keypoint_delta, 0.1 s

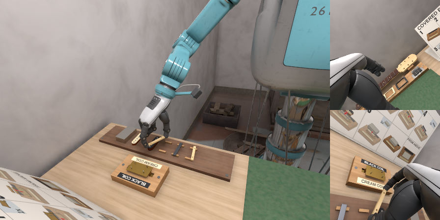R -51 344 437, 1 100 0, -81 1 -59, 39, tips 15 8 125, 15 80 125, 6 44 64. L 295 -4 180, 0 100 0, 45 0 90, 96, tips 15 12 123, 21 -106 124, 4 -106 125. Base. Camera 414, -3 48 87, 100 7 0

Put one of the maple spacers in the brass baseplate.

R489501481493500478505500520t500511499i501489499m500501499 L500500500 B500500500
